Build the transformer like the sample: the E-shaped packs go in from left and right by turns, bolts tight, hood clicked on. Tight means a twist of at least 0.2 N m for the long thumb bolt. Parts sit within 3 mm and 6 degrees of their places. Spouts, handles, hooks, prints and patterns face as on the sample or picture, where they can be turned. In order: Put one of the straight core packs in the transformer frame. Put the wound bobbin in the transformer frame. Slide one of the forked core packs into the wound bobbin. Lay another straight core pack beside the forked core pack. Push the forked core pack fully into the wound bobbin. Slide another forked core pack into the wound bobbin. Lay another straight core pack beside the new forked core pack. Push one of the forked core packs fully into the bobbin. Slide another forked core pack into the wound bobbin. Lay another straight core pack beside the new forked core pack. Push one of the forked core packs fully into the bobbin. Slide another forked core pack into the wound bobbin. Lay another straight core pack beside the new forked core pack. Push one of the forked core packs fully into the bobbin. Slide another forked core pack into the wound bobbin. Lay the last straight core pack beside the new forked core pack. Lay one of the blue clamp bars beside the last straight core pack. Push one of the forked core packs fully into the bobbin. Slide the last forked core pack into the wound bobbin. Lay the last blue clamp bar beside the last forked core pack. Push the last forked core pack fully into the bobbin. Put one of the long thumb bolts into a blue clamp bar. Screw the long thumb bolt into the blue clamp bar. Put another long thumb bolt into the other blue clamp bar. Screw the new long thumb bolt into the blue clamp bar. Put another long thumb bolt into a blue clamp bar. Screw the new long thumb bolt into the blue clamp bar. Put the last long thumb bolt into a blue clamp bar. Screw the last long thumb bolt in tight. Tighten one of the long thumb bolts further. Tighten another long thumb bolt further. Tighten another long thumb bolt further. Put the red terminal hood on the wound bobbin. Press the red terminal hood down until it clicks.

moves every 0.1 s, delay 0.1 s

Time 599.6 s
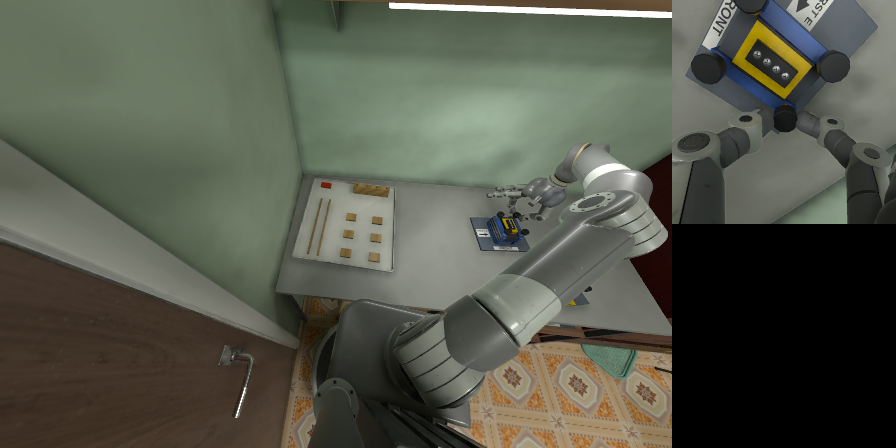C558 R681684378500600500447500585017t500480676i530619662m500520677r470620661e621587305

R498498501500509500500i500492506r500492506
Ri500492505r500492506
R498498501500503500500i500492505r500492505
Ri500493504r500492505
Ri500493504r500496502
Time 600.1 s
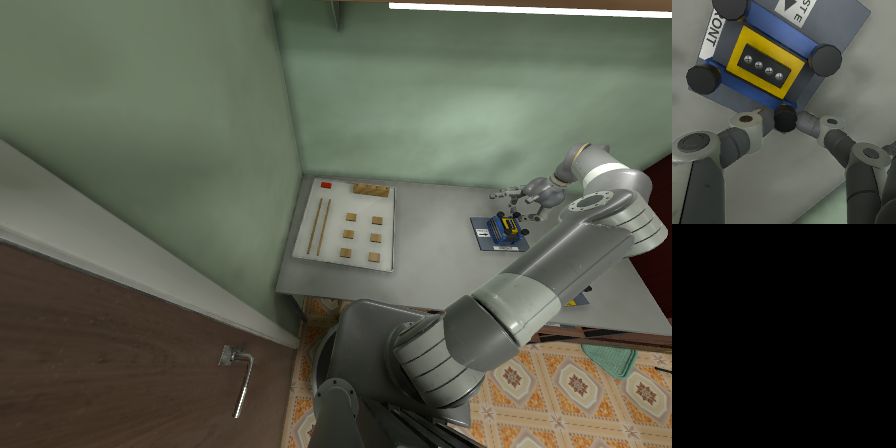C558 R681684378500600500458500591017t500480676i530607670m500520677r470610669e621587305

Ri500494503r500495503
Rt500492499i500516489m500501498r500516489
Rt500481499i500520487m500511499r500518487
Rt500482498i500519486m500510499
Rt500480498i500512490m500513500r500511491
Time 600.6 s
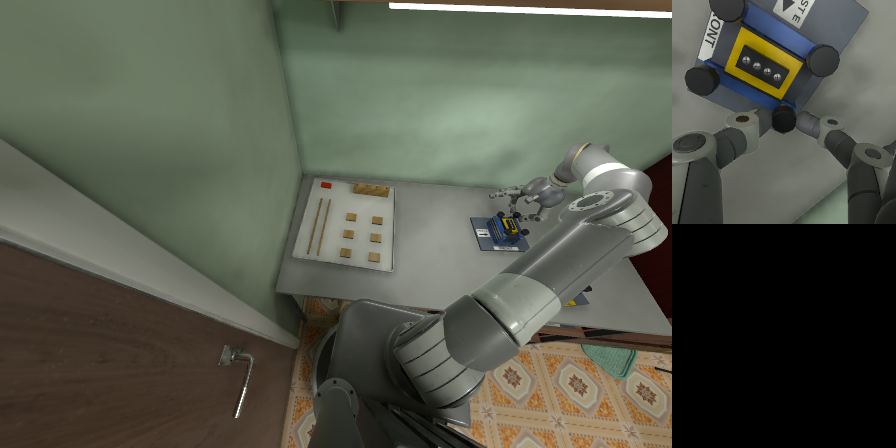C558 R681684379500600500459500591024t500474675i530614666m500521675r470616665e621586305

Rt500497500m500505501
Rt500505501m500500502
Rt500509502m500497502
Rt500507501
Rm500498501
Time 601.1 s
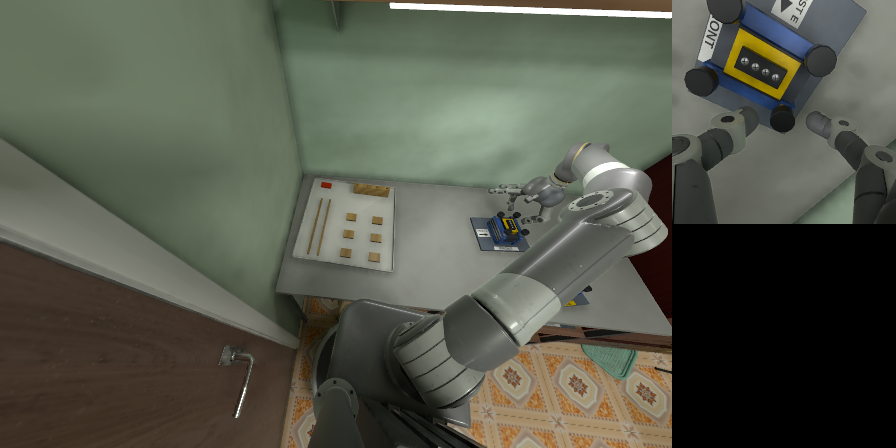C558 R681683379500600500459500591042t500465675i530626656m500531677r470625657e621586305

hold
hold
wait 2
R500492500
R500484499
R499481496500499500500
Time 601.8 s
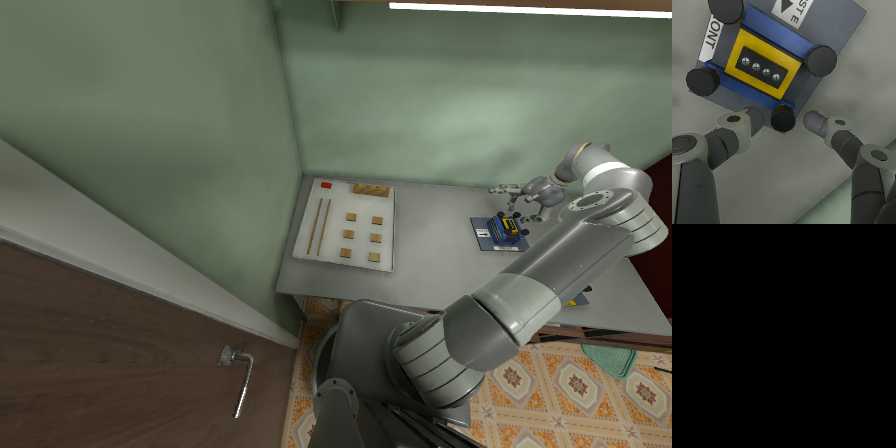C558 R681682378500600500460500591037t500469676i530626656m500529678r470625657e621586305

R499484491499496500500
R499491480499491500500
R499497468500487500500
R499499462501485500500e506477466
R499501464500486500500
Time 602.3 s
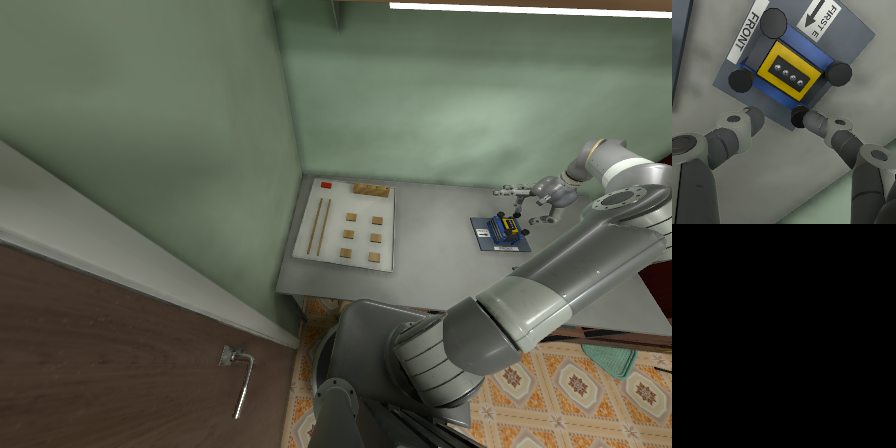C558 R681676370500600500448500585037t500469676i530626656m500529678r470625657e621576297

R499507476499490500500
R499513489500495501500
R500516497
R501515499
R500509500
